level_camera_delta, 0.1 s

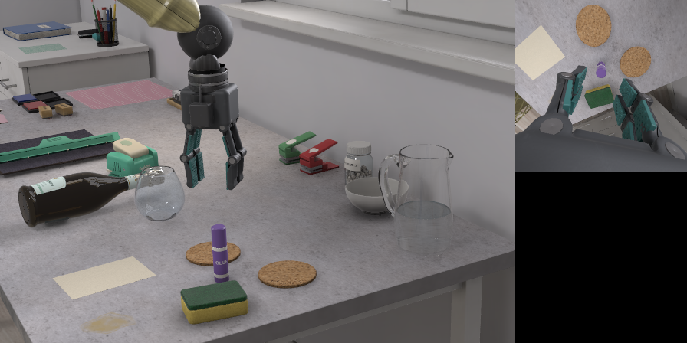R -90 438 1316, 0 100 1, 95 0 -30, 55. Camera 629, -1 31 95, 100 5 0

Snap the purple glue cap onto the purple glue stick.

R500485500500500500500
